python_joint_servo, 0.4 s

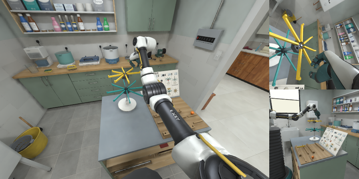R joints 77 14 54 22 -89 -58, 705 -352 404, 33 -31 -89, 71 70 2, 17, tips 15 31 125, 24 63 125, 7 63 125, -10 39 65, -21 39 59. Torso joints 455. Base. Camera 72 -40 692, 72 -34 -60, -43 -90 0
arm.servo_j([1.338, 0.246, 0.946, 0.382, -1.546, -1.018])
arm.gripper.move(0.017)
arm.move_thumb(0.015, 0.031, 0.125)
arm.move_index(0.024, 0.063, 0.125)
arm.move_middle(0.007, 0.063, 0.125)
arm.move_ring(-0.010, 0.039, 0.065)
arm.move_little(-0.021, 0.039, 0.059)
torso.move(0.455)
base.move(0.000, 0.000, 0.000)

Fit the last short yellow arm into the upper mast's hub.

arm.servo_j([1.243, 0.481, 1.037, 0.711, -1.629, -1.149])
arm.move_thumb(0.015, 0.030, 0.125)
arm.move_middle(0.007, 0.063, 0.126)
arm.move_ring(-0.010, 0.040, 0.066)
